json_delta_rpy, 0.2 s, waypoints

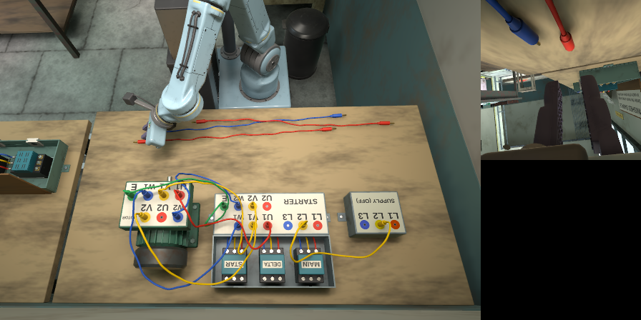R -282 -337 61, -70 1 -71, -1 -100 0, 17. Base. Camera 13 -753 779, -3 40 -92, 100 -1 -4

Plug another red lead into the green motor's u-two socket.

{"arm": {"position": {"x": -4.0, "y": 3.7, "z": -6.3}, "rotation": {"roll": 0.0, "pitch": 2.9, "yaw": 2.6}}}
